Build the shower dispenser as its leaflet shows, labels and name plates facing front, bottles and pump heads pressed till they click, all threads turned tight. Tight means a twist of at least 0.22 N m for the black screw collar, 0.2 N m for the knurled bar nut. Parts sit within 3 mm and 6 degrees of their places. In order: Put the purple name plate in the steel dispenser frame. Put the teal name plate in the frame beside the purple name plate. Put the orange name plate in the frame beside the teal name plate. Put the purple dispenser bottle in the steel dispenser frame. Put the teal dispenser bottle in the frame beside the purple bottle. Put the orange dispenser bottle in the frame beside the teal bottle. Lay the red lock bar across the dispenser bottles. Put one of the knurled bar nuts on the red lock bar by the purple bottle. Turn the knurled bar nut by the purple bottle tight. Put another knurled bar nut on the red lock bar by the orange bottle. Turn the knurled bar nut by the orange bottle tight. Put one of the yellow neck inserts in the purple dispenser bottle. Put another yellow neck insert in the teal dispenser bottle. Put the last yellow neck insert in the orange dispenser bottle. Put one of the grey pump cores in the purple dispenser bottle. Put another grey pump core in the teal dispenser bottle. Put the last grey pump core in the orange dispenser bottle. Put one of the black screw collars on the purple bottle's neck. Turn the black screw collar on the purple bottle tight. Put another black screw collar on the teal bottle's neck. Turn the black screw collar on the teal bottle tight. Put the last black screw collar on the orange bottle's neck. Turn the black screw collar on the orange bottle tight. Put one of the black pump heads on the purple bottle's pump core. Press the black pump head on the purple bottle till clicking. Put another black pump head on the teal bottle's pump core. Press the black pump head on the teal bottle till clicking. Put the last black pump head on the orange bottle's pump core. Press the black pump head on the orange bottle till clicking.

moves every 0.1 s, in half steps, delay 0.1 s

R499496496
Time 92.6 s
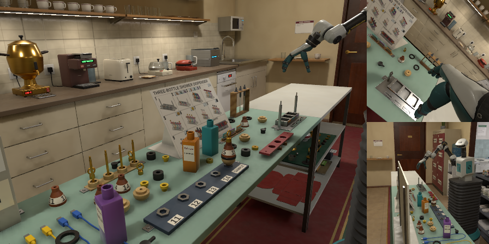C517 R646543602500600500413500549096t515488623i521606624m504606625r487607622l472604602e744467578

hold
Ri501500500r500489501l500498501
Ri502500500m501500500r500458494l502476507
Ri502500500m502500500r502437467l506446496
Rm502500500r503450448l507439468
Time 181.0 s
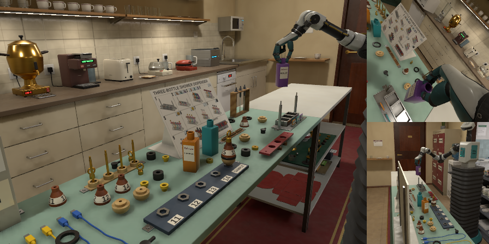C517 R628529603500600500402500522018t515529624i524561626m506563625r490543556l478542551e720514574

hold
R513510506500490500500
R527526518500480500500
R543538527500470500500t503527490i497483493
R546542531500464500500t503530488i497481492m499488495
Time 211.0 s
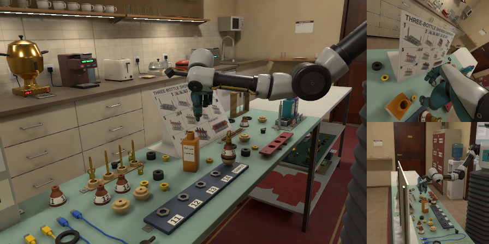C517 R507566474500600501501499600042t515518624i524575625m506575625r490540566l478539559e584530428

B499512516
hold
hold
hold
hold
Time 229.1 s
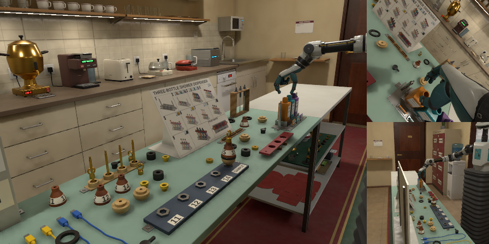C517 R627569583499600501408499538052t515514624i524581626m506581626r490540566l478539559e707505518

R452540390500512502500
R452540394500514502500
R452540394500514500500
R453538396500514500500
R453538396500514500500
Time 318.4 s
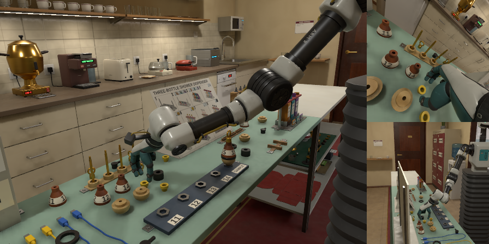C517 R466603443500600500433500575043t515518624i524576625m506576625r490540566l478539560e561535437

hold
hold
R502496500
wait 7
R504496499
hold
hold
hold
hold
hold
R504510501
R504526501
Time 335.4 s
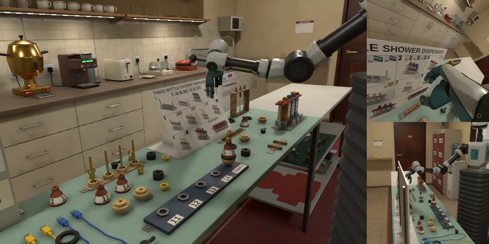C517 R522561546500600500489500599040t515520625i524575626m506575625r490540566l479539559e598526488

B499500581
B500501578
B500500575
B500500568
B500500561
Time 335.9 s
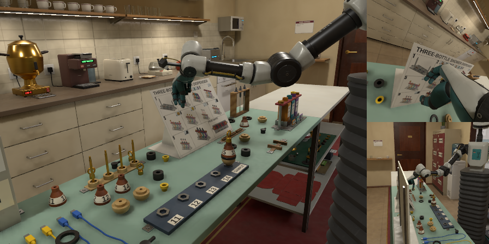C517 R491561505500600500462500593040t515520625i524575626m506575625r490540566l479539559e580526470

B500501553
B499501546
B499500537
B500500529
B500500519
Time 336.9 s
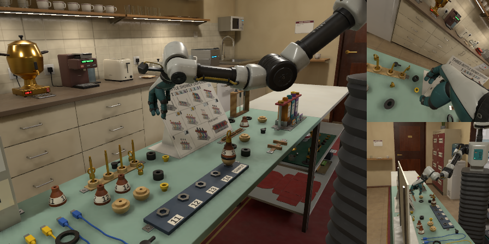C517 R478561476500600500447500585040t515520625i524575626m506575625r490540566l479539559e572526456

hold
R503510483500494500500t500499500m500501500
R507526466500486500500
R509546446500478500500
R509556434500470502500
R510564423500464500500
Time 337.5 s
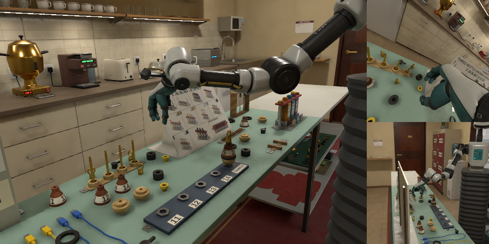C517 R479567469500600500438500579041t515519625i524575626m506576626r490540566l479539559e576530453

R510564423500460500500
R510566423500460500500
R510568425498460502500
R508566424498460502500
R508568428500462500500
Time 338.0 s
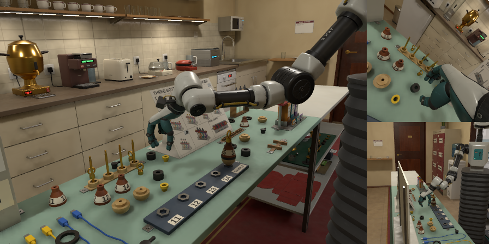C517 R481587448500600500414500551041t515519625i524575626m506576626r490540566l479539559e583536446

R508566440500468500500
R507564456498474500500
R505552479498482502500
R503540491498490502500
R502518500500496502500
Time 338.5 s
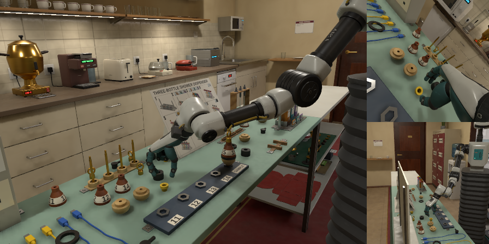C517 R482601439500600500405500533041t515519625i524575626m506576626r490540566l479539559e583536442

R502504500
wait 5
R502496500
hold
hold
hold
hold
R502496498
hold
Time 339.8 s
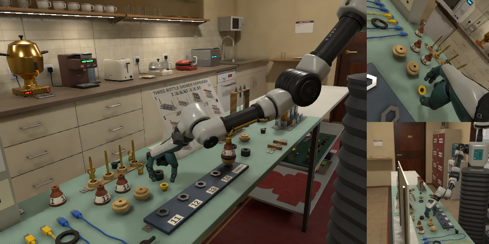C517 R482603439500600500405500532041t515519625i524575626m506576626r490540566l479539559e583535442

hold
R502496500
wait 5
R504510499
R506524501
R506528499
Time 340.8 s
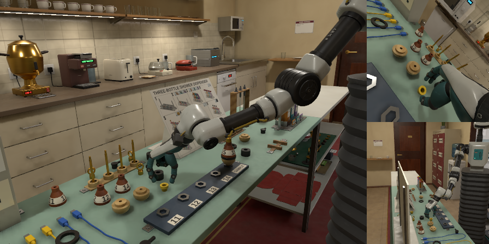C517 R482606439500600500405500532041t515519625i524575626m506576626r490540566l479539559e582535442

R502520498
R502510498
hold
hold
hold
Rt500506500i499493500m500495500
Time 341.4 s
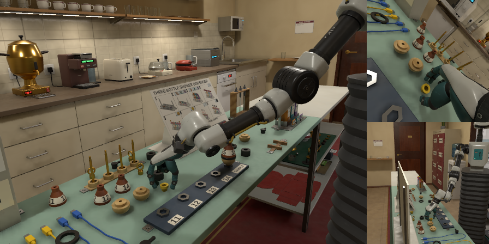C517 R482609439500600500405500532041t515519625i524575626m506576626r490540566l479539559e581533441

hold
Ri500493500m500495500
Rt500505500i500493500m500495500
Rt500504500i500493500m500495500
Rt500505500i500493500m500494500
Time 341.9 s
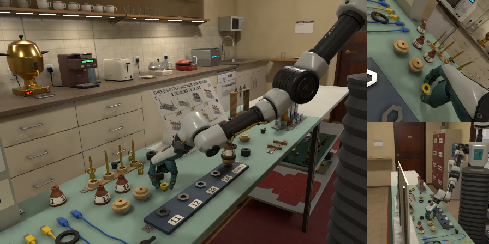C517 R482609439500600500405500532024t515526625i524564626m506567626r490540566l479539559e581533441

Rt500500499i500498499m500494500
Rm500494500
Rt501503499i499496499m500499499
Rt501510499i499493499m500499499r500500499l500500499
Rt501515497i499492498m500497498r500500497l500500497
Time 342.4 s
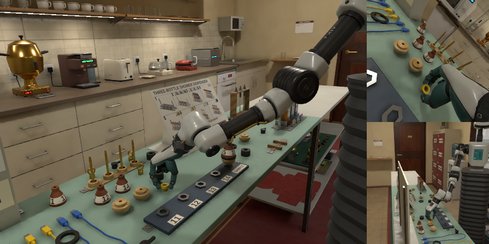C517 R482609439500600500405500532021t514526625i524561626m506563625r490540566l479539559e581533441

Ri499493498
R502484500t502512497i499493498r500500497l501500497
R502464500m500495498r500500497l501501498
R502438502500498500500r500500497l501501498
R504416501500494500500i498492498r500500497l500500498
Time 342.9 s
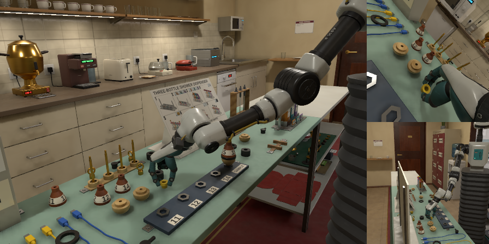C517 R482603439500600500405500531020t514527624i525561626m507563625r490540561l479540555e583536442

R504402512500488500500t502513497r500500497l500500498
R504394528500482500500t502514496i498491497m499494497l500500498
R506398552500476498500t502516496m499493497r500501498l500501498
R508410572500472498500
R508422588500470500500m500494498r499501498
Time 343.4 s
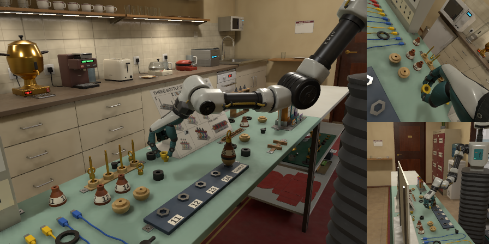C517 R483578450500600500401500513019t514528624i524561626m506563625r491541558l479541552e587539454

R509430596500470500500t503516496r499501499l500501499
R509432596500470500500
R509432596500470500500
R509438592500472498500r500502499
R508442586500476498500
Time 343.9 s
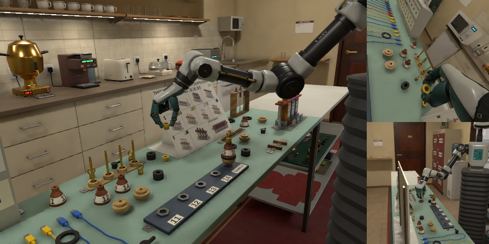C517 R484564472500600500400500490019t514528624i524561626m506563625r490542556l478542551e587534482

R508450572500482500500
R507458558500486500500
R506470538
R505484517500496500500
hold
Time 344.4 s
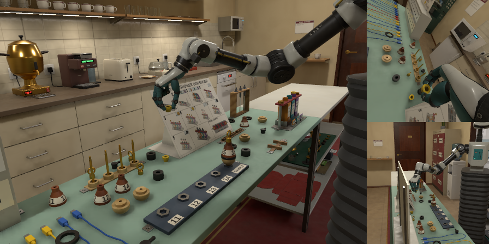C517 R485556485500600500402500480019t514528624i524561626m506563625r490543556l478542551e587525496

R502496498
hold
hold
hold
B500500498
B500499492
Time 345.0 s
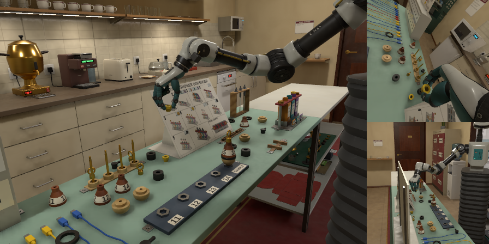C517 R485556485500600500402500480019t514528624i524561626m506563625r490543556l478542551e587525496

B499498483
B498498473
B498497463
B497496454
B497495446
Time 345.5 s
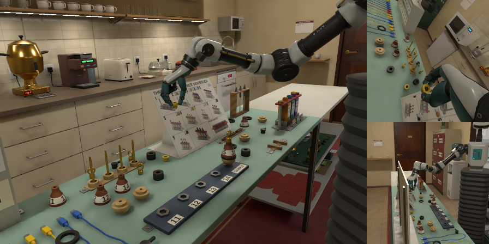C517 R496556508500600500400500492019t514528624i524561626m506563625r490543556l478542551e597525505

B496495439
B496494433
B495494426
B495494422
B495494419
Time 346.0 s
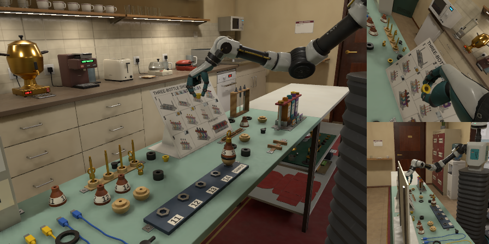C517 R527556549500600500402500518019t514528624i524561626m506563625r490543556l478542551e622525519

B495493416
B495493416
B495493414
B495493416
B495493418
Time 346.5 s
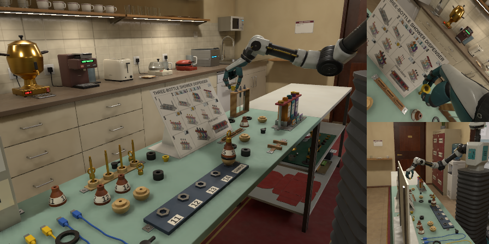C517 R570556582500600500410500544019t514528624i524561626m506563625r490543556l478542551e657525528

B495493421
B495494426
R499496496 B496494431
B496495437
B497495445
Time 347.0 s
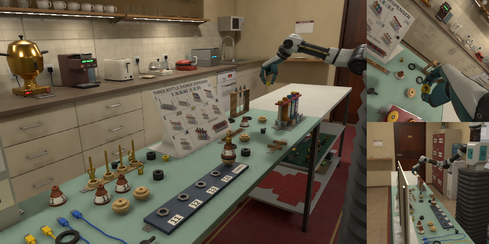C517 R618556602500600500425500566019t514528624i524561626m506563625r490543556l478542551e688525527

B497496452
B498497461
B498498471
B499498480
B499499489
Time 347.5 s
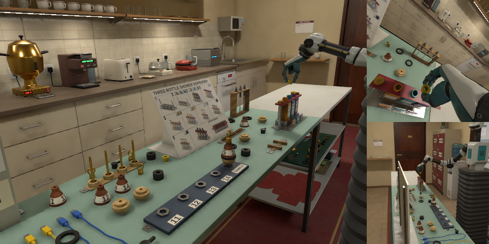C517 R644556606500600500434500575019t514528624i524561626m506563625r490543556l478542551e703525523

hold
hold
R497498496
R489510498
R483524497
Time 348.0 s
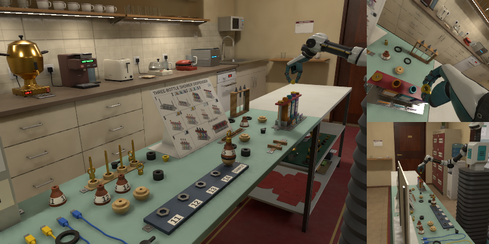C517 R644558606500600500434500576019t514528624i524561626m506563625r490543556l478542551e703526523

R481536497500498500500
R485542496
R493538497
R497530496
R502516498
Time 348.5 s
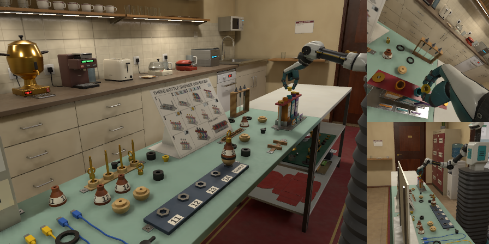C517 R641567606500600500434500575019t514528624i524561626m506563625r490543556l478542551e698529520

hold
hold
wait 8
R501502496
R501508496
R501512496
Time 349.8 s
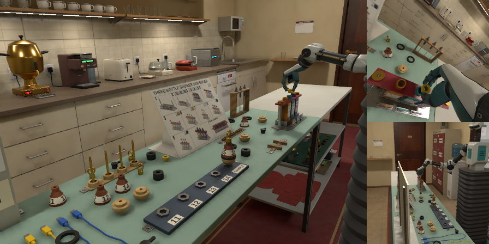C517 R642569606500600500434500575019t514528624i524561626m506563625r490543556l478542551e698530520

R499510496
R499512496
R499514496
R502516498
R502514498
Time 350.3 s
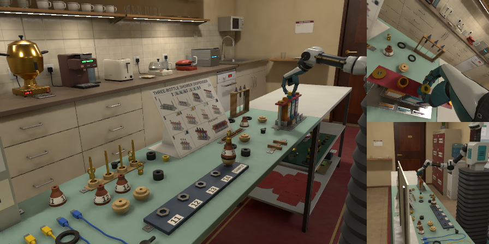C517 R642573606500600500434500575019t514528624i524561626m506563625r490543556l478542551e697531519

hold
hold
hold
Rt502508498i499495498m500497499
Rt500499500i500499500m500499500
